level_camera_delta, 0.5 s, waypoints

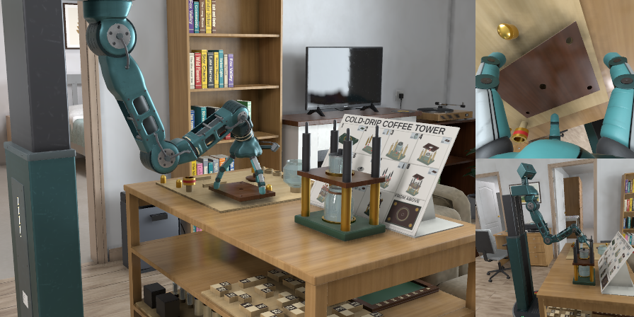R 23 405 1781, 0 100 0, -47 0 -88, 148, tips 0 -90 149, 78 45 149, -78 45 149. Base. Camera 1273, 0 18 98, 100 1 0

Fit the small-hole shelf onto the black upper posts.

R500517500501500500500t500506503i494497504m506496503
